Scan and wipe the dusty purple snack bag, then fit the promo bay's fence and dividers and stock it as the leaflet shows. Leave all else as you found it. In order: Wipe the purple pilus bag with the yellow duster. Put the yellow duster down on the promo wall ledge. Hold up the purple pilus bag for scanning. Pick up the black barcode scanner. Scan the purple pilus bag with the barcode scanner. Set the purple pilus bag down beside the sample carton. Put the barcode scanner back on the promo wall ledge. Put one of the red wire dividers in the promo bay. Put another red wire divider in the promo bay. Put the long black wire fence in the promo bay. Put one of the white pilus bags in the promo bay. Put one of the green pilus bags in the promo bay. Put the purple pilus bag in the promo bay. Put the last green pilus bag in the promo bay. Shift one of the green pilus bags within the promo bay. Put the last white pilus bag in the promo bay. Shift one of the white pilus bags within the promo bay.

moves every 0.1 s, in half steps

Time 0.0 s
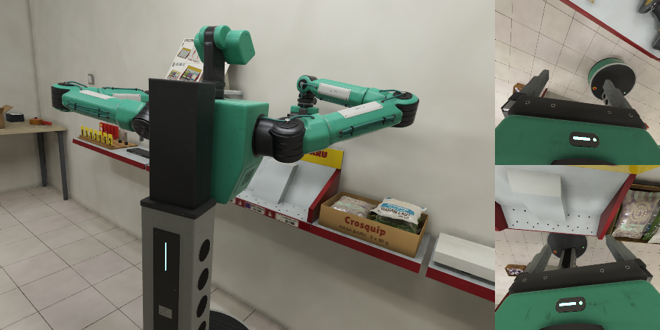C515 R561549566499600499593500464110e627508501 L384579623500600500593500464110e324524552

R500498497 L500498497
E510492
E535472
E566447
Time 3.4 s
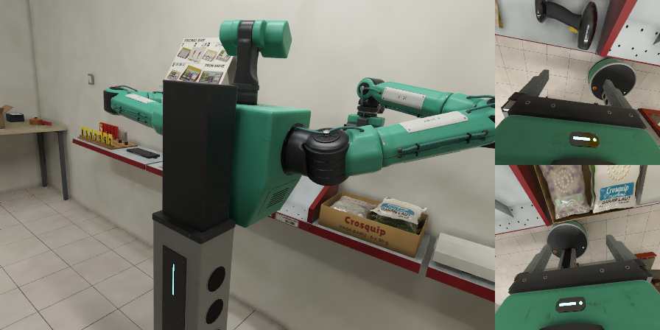C515 R603549508499600499580500440110e649508428 L448579611500600500580500440110e371524558

hold
R495500498502502504500
R487500499501506508500
R478500500504510514500
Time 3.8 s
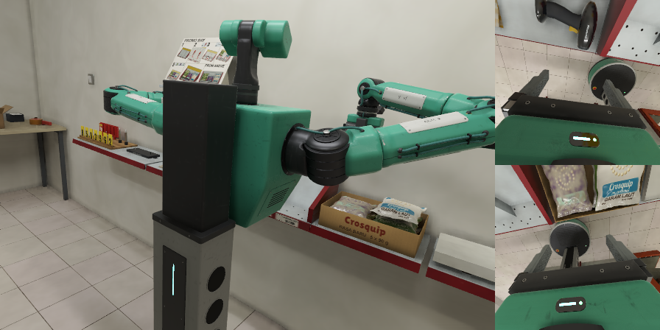C515 R601550508495600500578504438110e649508428 L448579611500600500580500440110e371524558

R469500504504512520500e501504497
R458500504504518526500e501504493
R448496506505524533500e501508493
R441490509503528538500e503510492
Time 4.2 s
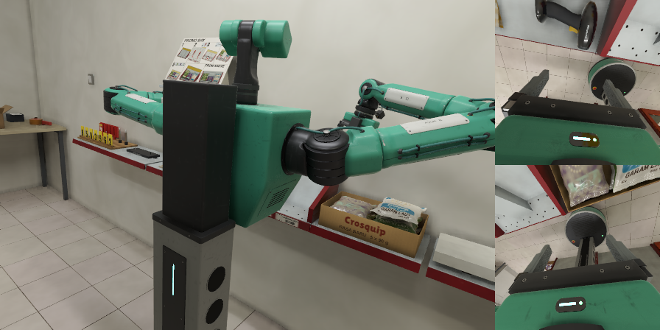C515 R591549510475597505565521427110e649509426 L448579611500600500580500440110e371524558

R437482511503532544500e502510488
R432474513499538550500e503512486
R429464517495542556500e505516485
R429452523492548564500e503516486
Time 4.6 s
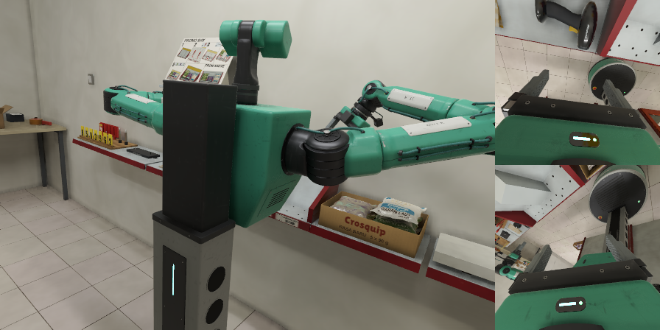C515 R579544513448585513536536414110e650511424 L448579611500600500580500440110e371524558

R433438528486552571500e503514481
R445426529481556575500
R457414537473560581500
R475404543467560587500e502520480
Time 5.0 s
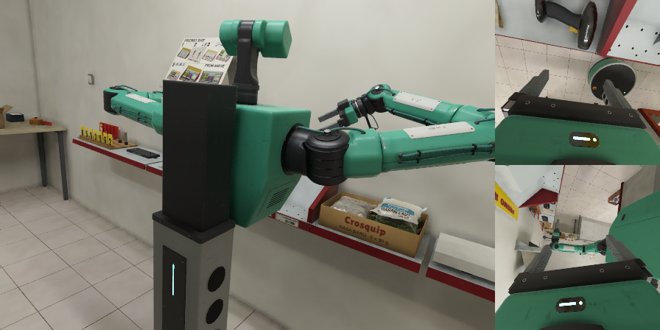C515 R566527522418546534473521406110e650515420 L448579611500600500580500440110e371524558

R497400549462560591500e502518478
R523402555456562598500e501520476
R549410560450560603500e502522478
R575422560446560609500e499520477
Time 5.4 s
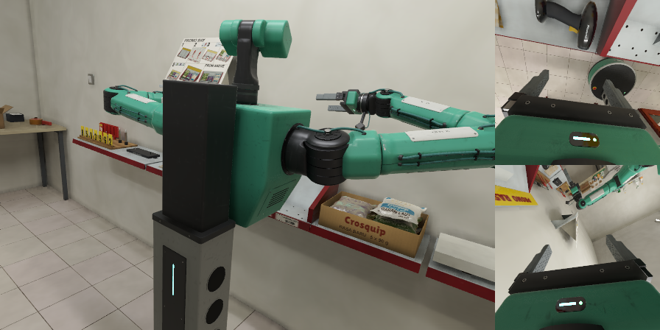C515 R573508534422504563442457431110e651518415 L448579611500600500580500440110e371524558

R596442560445558612500
R618468555444558614500
R632496547442556615500
R639524533442556617500
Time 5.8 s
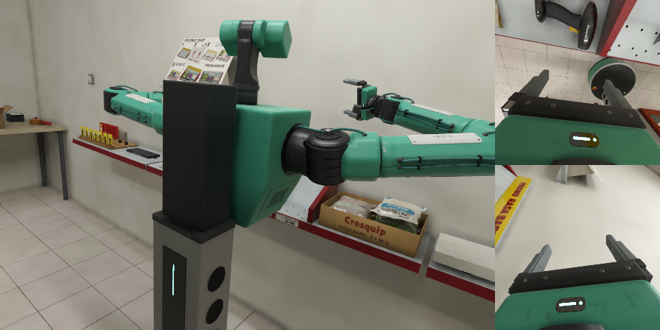C515 R598503546461488591486403481110e650522409 L448579611500600500580500440110e371524558

R640550520444556616500
R633574501447558613500
R623592484449560606500
R607602464452560598500
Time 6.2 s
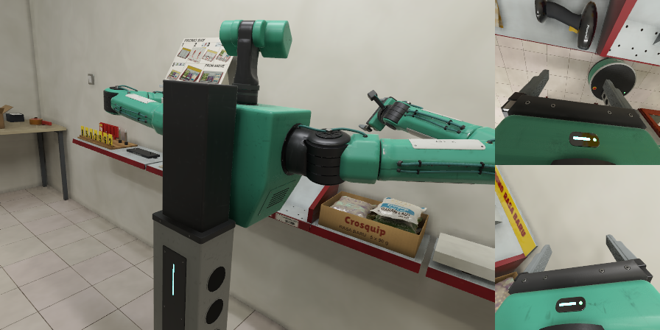C515 R622518546501508600553416507110e649526403 L448579611500600500580500440110e371524558

R584606448454558588500
R563606433453556580500
R545600421454554571500
R529592412455552564500
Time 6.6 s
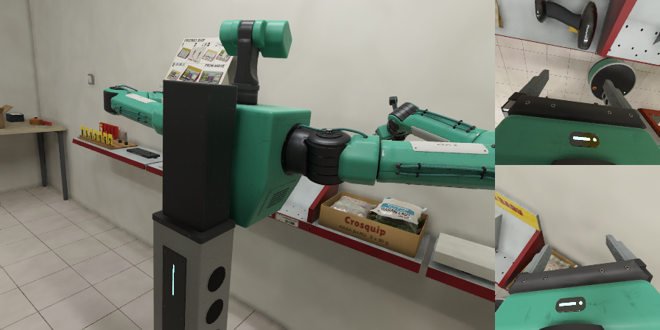C515 R637543531524553581594468493110e648527398 L448579611500600500580500440110e371524558

R515582405454548556500e496512486
R501574398453544550500
R490562398456540544500
R482550399458536539500
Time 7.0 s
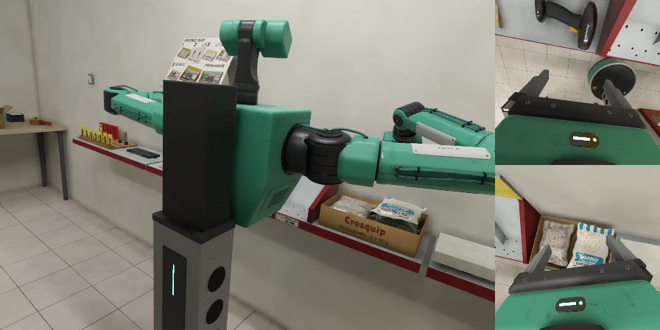C515 R637557510521583552595496468110e647529393 L448579611500600500580500440110e371524558

R477540403458532535500
R474532407460528529500
R475522413462524524500
R475514419465520521500
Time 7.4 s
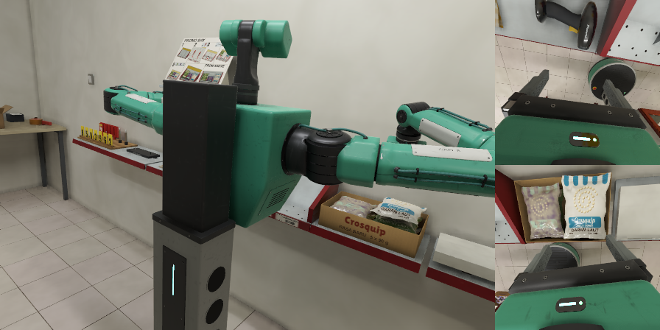C515 R632564491510597523587503450110e645530390 L448579611500600500580500440110e371524558

R477506429470516517500
R480502441473514513500
R484500450479512511500
R488498460482508510500e501508502
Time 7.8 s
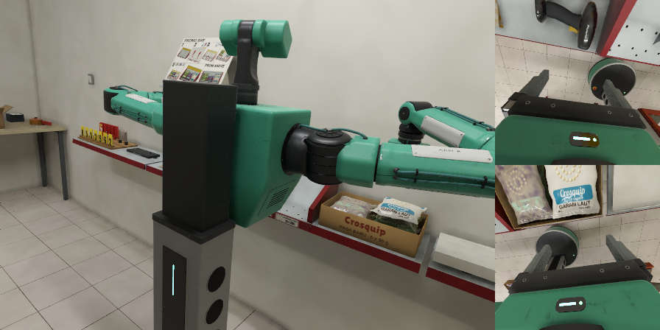C515 R628564479502600505581501442110e645530388 L448579611500600500580500440110e371524558

R490498470487504505500
R494500481493502503500
R496498491496502502500
hold
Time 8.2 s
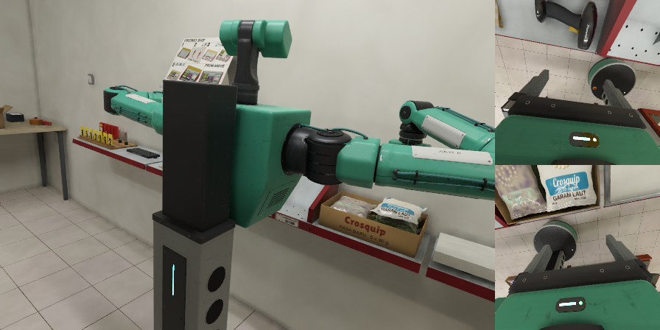C515 R627564476500600500580500440110e644531387 L448579611500600500580500440110e371524558

hold
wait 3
R498498496
hold
hold
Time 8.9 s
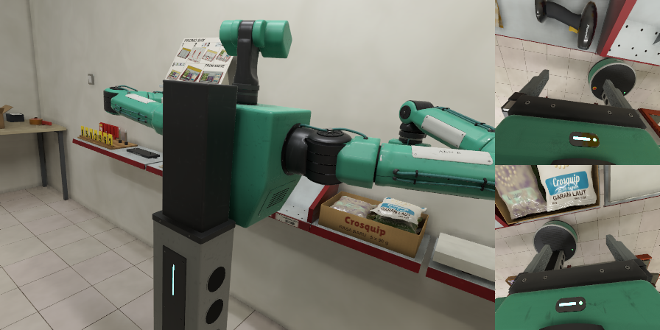C515 R627564476500600500580500440110e645531387 L448579611500600500580500440110e371524558

R514504507 L517504484500500500460
R529512518 L539510469500500500460
R548520532 L561518459500500500460
R561524544 L566522462
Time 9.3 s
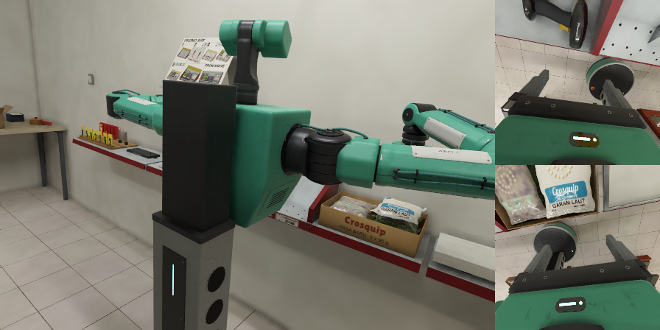C515 R633566480500600500580500440110e646532390 L456581605500600500580500440110e373530562

R566526549 L548524486
R562524546 L517522521500500500466
R549518536 L479518554
R533512523 L451512575
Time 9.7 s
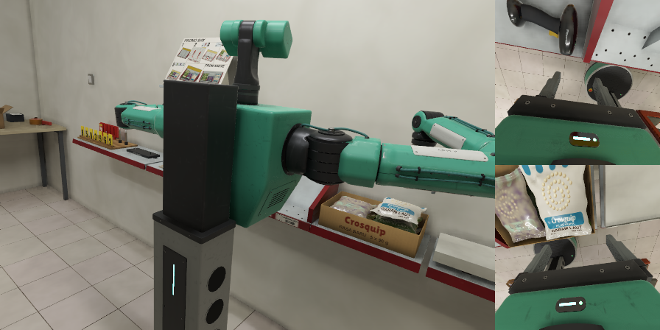C515 R646572490499600500580500440110e649533398 L461587609500600500580500440066e377540568

R517506510 L436506585
L434502586
L433502584
L431502585
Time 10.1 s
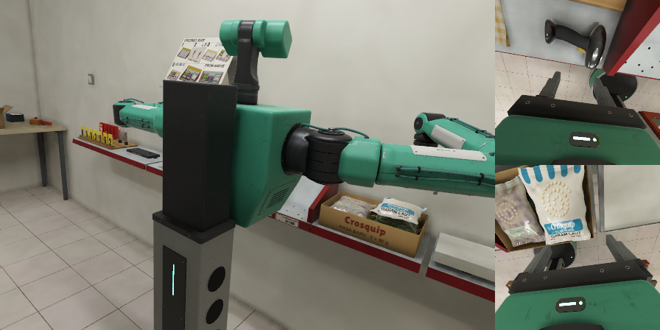C515 R648573491500600500580500440110e649533399 L447588627500600500580500440066e376538566

L431506585
L431508585502500499500
L431510585
L430514583
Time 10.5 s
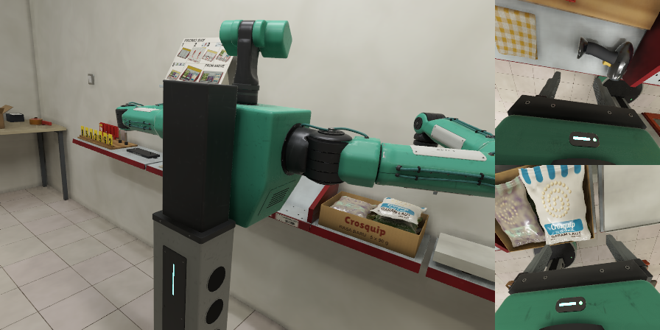C515 R648573491500600500580500440110e649533399 L432590646500600500580499440066e379543569

L430518581
L429524579
L428530577
L428534573
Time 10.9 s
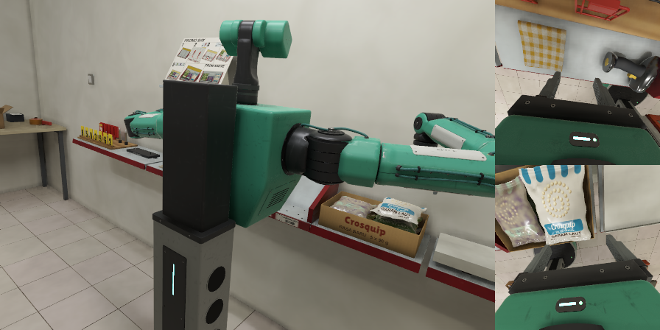C515 R648573491500600500580500440110e649533399 L418595661501600500580499440066e386551575

L428538571
L431538568503498501500
L445532555
L461522538503500501500
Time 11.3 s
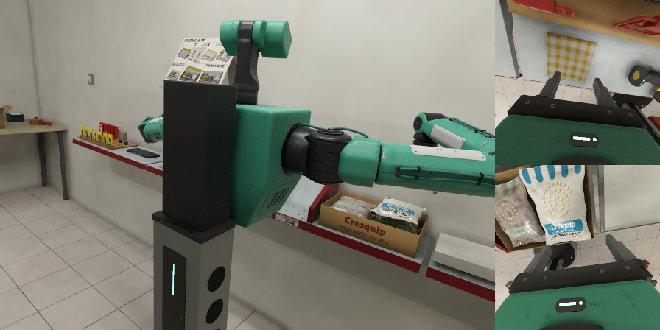C515 R648573492500600500580500440110e649533399 L402604677501600499580499441066e399556584

L480510519
hold
hold
hold
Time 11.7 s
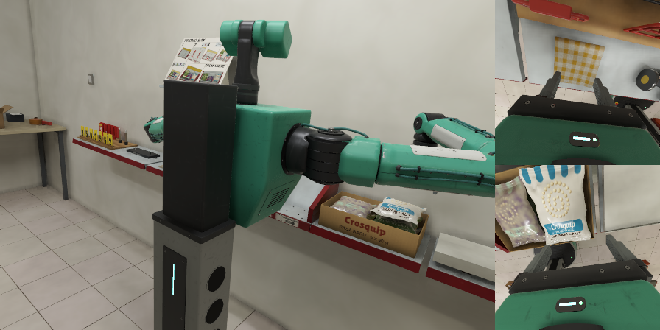C515 R648573491500600500580500440110e649533399 L400606680500600500580500440066e403555586

hold
hold
L500494496
hold
L500494496
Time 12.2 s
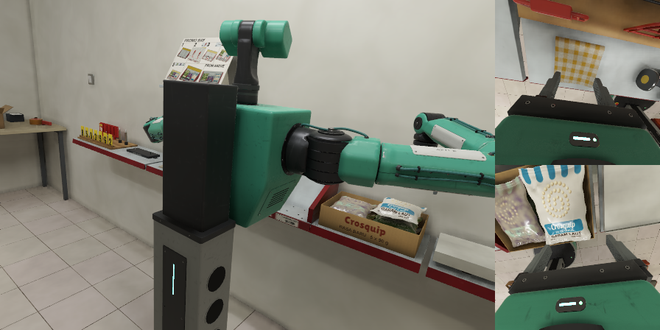C515 R648573491500600500580500440110e649533399 L400605679500600500580500440066e402555586

hold
hold
L500516496
L498538494
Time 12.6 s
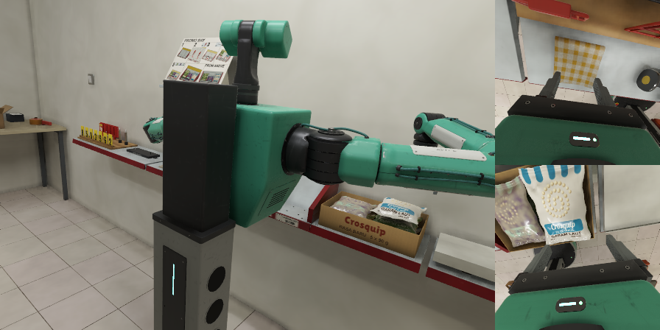C515 R648573491500600500580500440110e649533399 L400608679500600500580500440066e402556586

L496560495
L496568495
L498562494
L498546494
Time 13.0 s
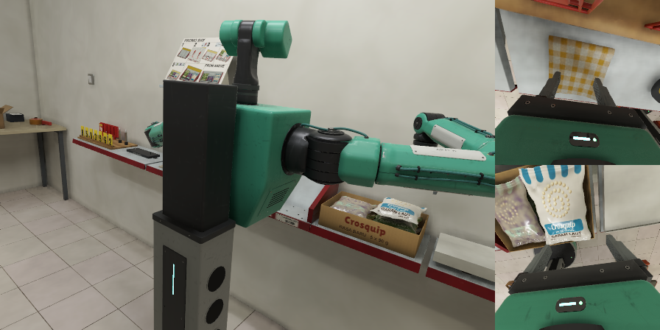C515 R648573492500600500580500440110e649533399 L399621679500600500580500440066e404561585

L498534496
L498528496
L501516497
hold
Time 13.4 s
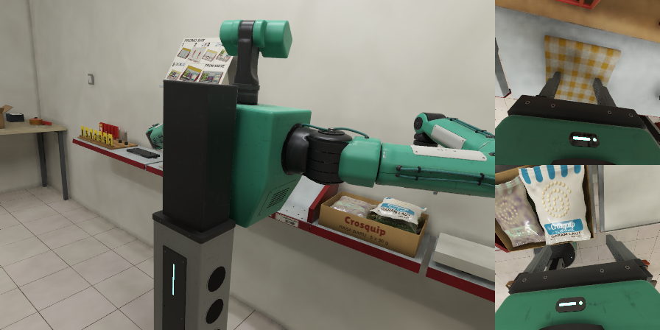C515 R648573491500600500580500440110e649533399 L399626679500600501580501440066e405563586

hold
L501502497499500498490
L501502497499500498490
L501502497500500500490
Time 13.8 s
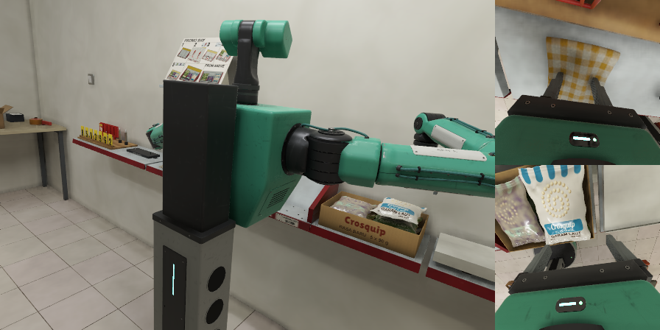C515 R648573491500600500580500440110e649533399 L399626679500600501580500440055e405563586

L501502497500500500490
L500502496499500498490
L501502497499500498490
L501502497498500501490
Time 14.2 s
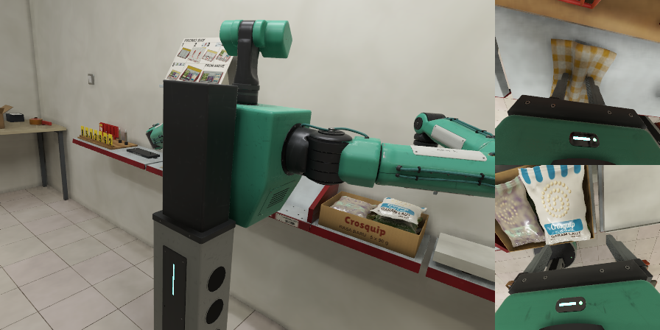C515 R648573491500600500580500440110e649533399 L398626679500600501580500440035e405563586

L503502497498500501490
L503502497500500500490
L500502496499500498490
L501502497499500498490
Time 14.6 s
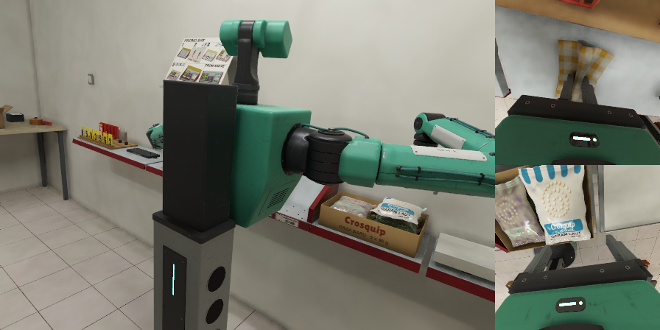C515 R648573491500600500580500440110e649533399 L399626679500600500580500440017e405563586

L501502497500500500491
L501502497500500500492
L501504497500500500495
L501504497500500500495
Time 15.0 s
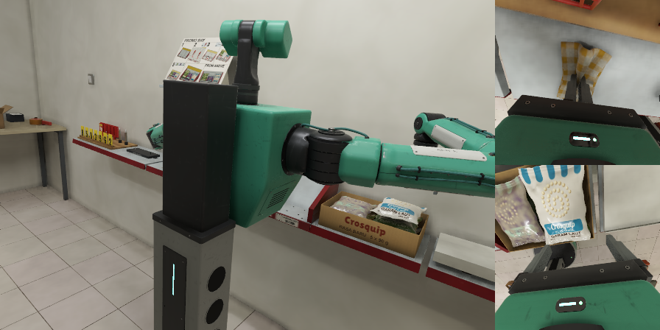C515 R648573491500600500580500440110e649533399 L399626679500600501580501440006e406563586

L500504496
hold
hold
L501504497499500498490
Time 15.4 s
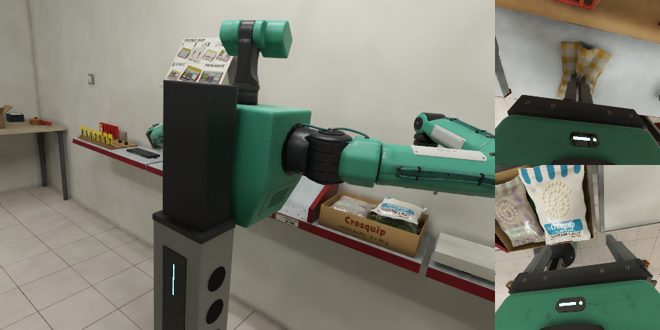C515 R648573491500600500580500440110e649533399 L399626679500600501580501440005e405563586

hold
hold
hold
L500480496e492486501
L502452495
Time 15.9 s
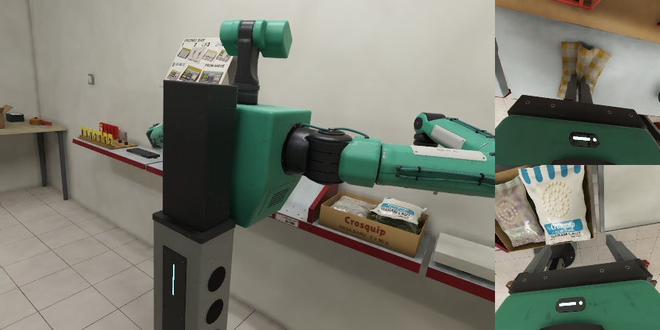C515 R648573491500600500580500440110e649533399 L399625679500600500580500440005e405562586

L508420488500504500500
L519402477500508500500
L533400460500514500500
L548410448500518500500
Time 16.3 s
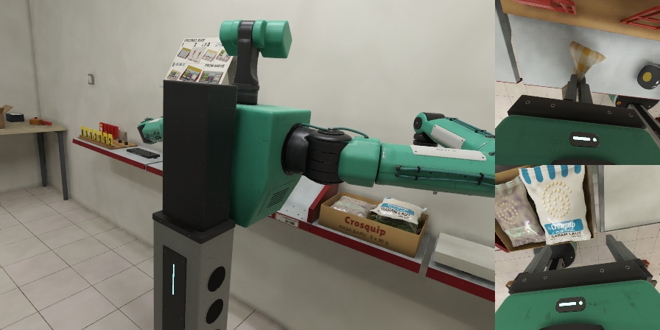C515 R648573491500600500580500440110e649533399 L403607675500600501577501436005e395556581

L559424439498522501500
L567440433498524501500
L572454429498524501500
L575464425497522499500
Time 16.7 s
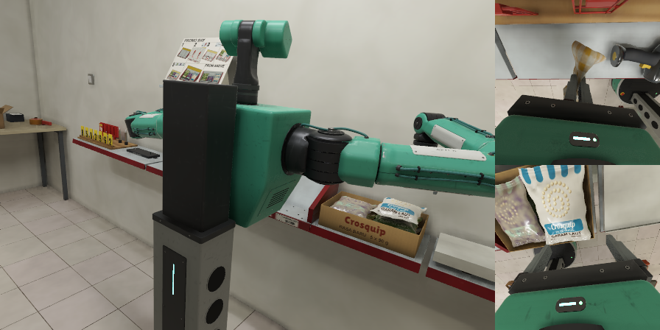C515 R648573491500600500580500440110e649533399 L417594662499600501565501424005e385550574

L580472421499522498500
L582480421499524498500
L580484421498524501500
L581488423498522501500
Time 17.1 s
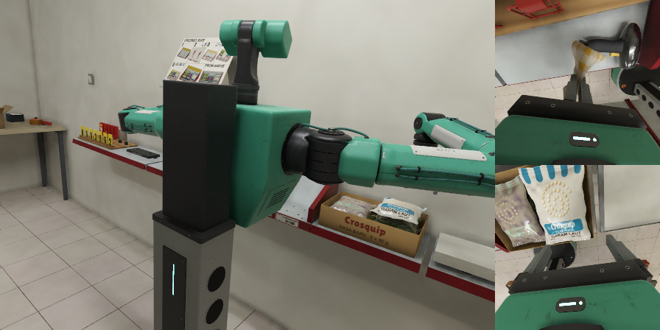C515 R648573491500600500580500440110e649533399 L434589646498600501552501415005e380545570

L582490421499522498500
L582490421499522498500
L580490421498522501500
L581490423498524501500e520526518
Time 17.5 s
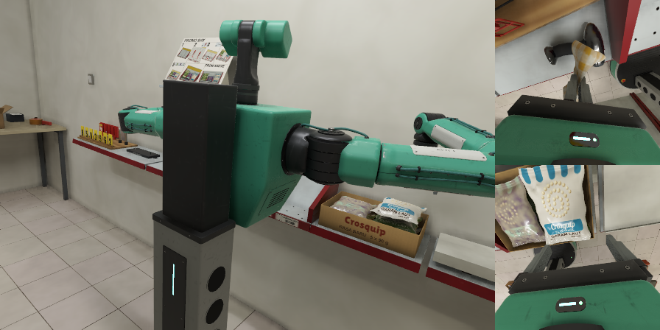C515 R648573491500600500580500440110e649533399 L451587630498600501538501407005e381546571

L581492423500524500500e526526522
L579492424500522500500
L583494422498522501500
L581494423497522499500
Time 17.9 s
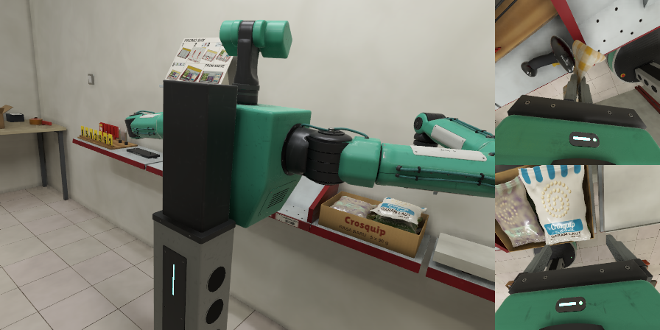C515 R648573491500600500580500440110e649533399 L469586614498600501522501402005e387552576

L581496423499522498500e556530535
L579496424500522500500e553506539
L579496424500522500500e556494542
L581496423500522500500e566492544
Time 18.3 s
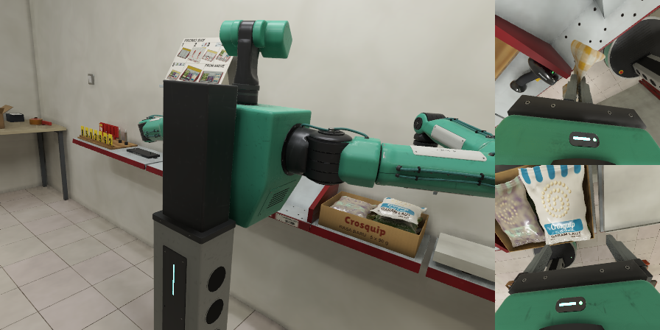C515 R648573491500600500580500440110e649533399 L484586600498600501508501400005e399555584

L579498424497522499500e572486544
L581500423497522499500e579476545
L579500424500522500500e583476544
L579498424500522500500e597478540
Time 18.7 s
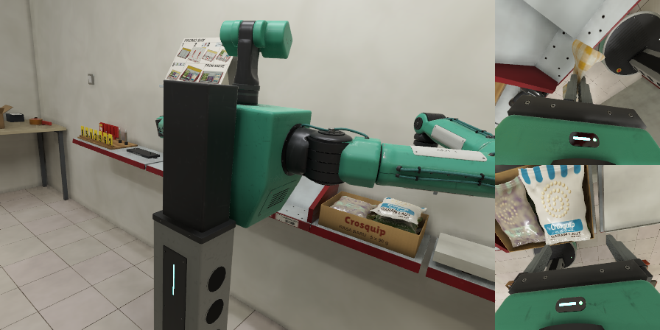C515 R648573491500600500580500440110e649533399 L504586582497600501490501401005e415551593

L579500424498522501500e606482536
L581500423497524499500e608480531
L579498424499524498500e610480524
L577498425499522498500e616486514
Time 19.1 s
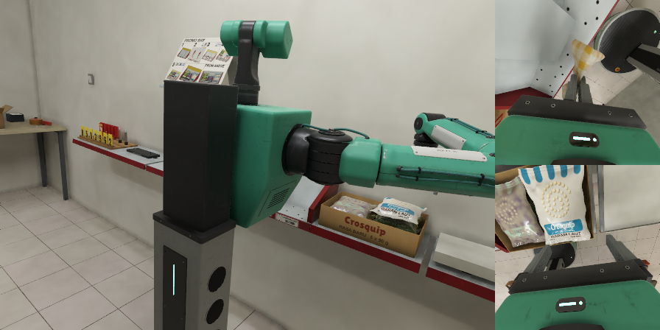C515 R648573491500600500580500440110e649533399 L521586565497600501473501404005e438547600

L577500425500522500500e617476510
L579500424500522500500e619474505
Re502498504 L579500424499522498500e619488494
L579500424497522499500
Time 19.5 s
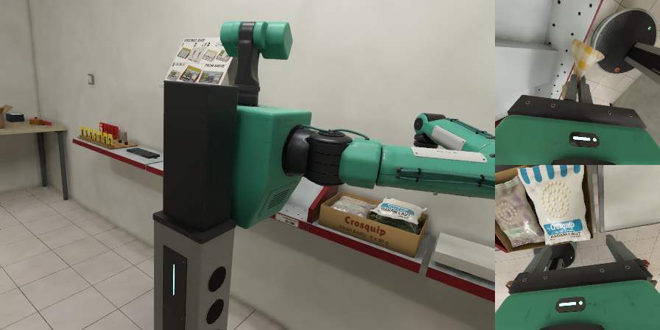C515 R648573491500600500580500440110e649533399 L539586549497600502458500409005e464543601

L577498425498520501500
L575502425500518500500
L579500424499516498500
L577502425499514498500
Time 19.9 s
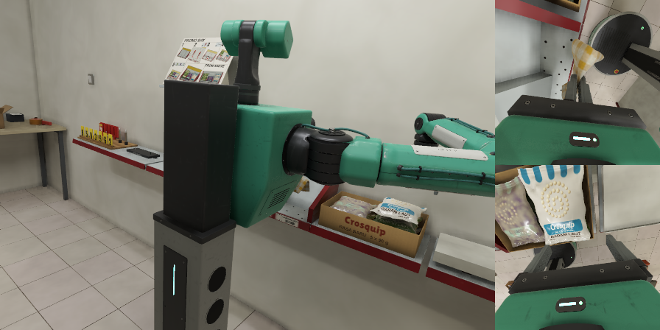C515 R648573491500600500580500440110e649532399 L556586533496600502446500416005e490543594

L577504425499512498500
L578504427499510498500
L578504427
L577506425
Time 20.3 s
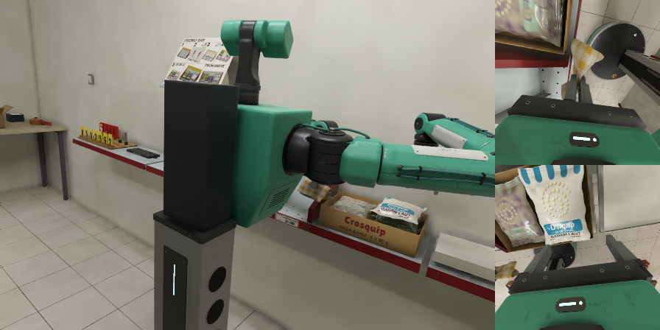C515 R648573491500600500580500440110e649532399 L574588517496600502441499420005e511543582

L577508425e582498431
L574508428e575496430
L559504443e558494441
L541502459e540500455
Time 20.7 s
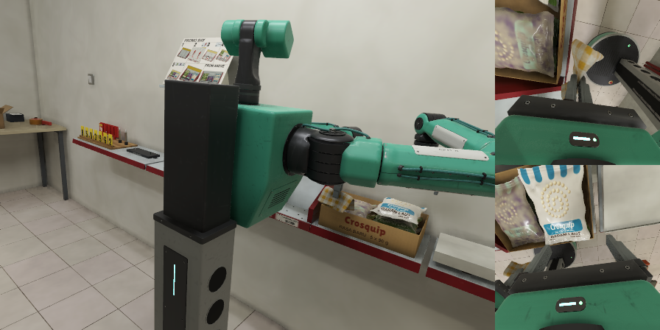C515 R648573491500600500580500440110e649532399 L589590502496600502440499420005e527542568

L520500481
hold
L498500501500502500500
hold
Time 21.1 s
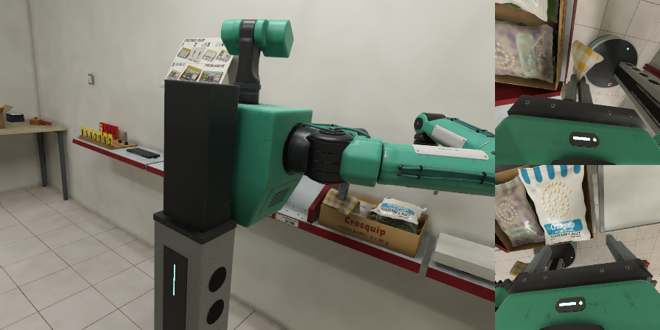C515 R648573491500600500580500440110e649532399 L592590500497600502440500420005e529543565

hold
hold
hold
L494498500
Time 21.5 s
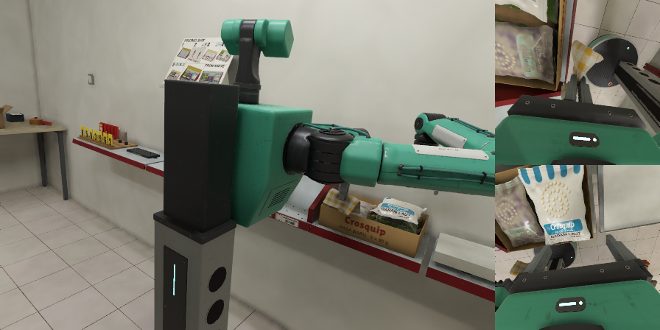C515 R648573491500600500580500440110e649532399 L592590500497600502440500420005e529543565

L492498501
hold
hold
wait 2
L498520501
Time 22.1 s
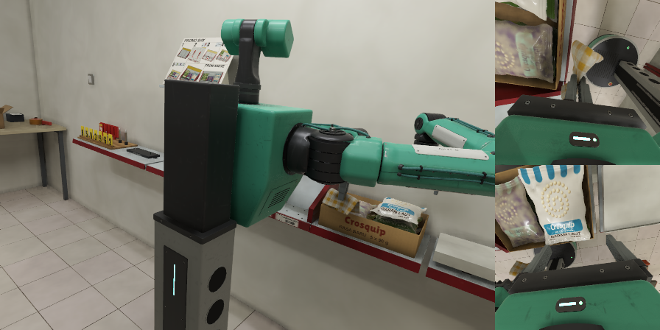C515 R648573491500600500580500440110e649532399 L592590500497600502440500420005e529543566

L500542504
L505558511
L512558519
L523540534
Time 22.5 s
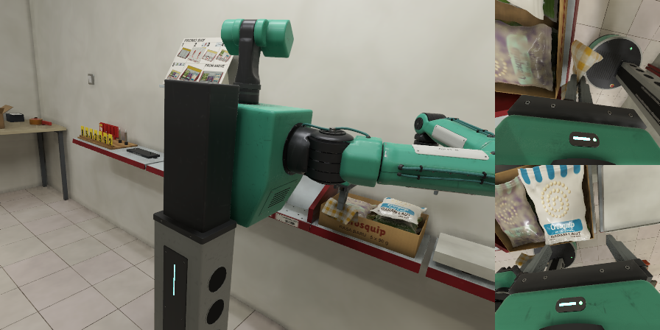C515 R648573491500600500580500440110e649532399 L593600502497600502440499420005e528549566

L533514549
L540496559
L542490560
L542488560e501484502
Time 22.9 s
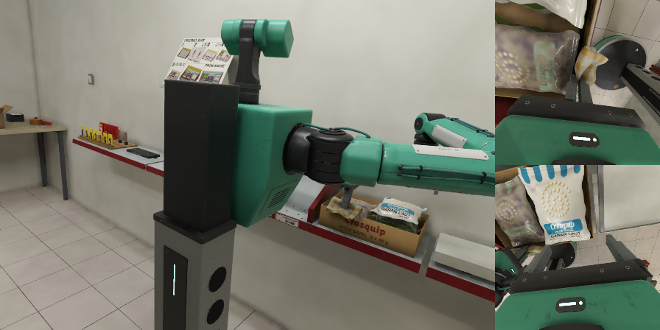C515 R648573491500600500580500440110e649532399 L602602514496600502440499420005e527549567

L542488559e504482498
L542488559499500498500e507486495
L542492559
L541496561
